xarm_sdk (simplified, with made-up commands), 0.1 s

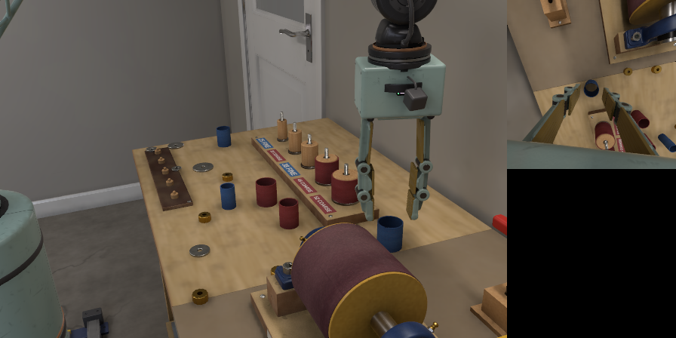R -263 -734 883, 0 0 -100, 34 94 0, 59. Base. Camera -930 -314 1300, 88 -24 -41, -29 -95 -6
arm.set_servo_cartesian([-263.2, -733.6, 883.4, 179.9, 0.1, 159.9])
arm.set_gripper_position(283)
base.move(0.0, 0.0, 0.0)

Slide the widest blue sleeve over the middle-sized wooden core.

arm.set_servo_cartesian([-264.2, -733.5, 861.4, 180.0, 0.1, 159.9])
base.move(-0.1, 0.0, 0.0)
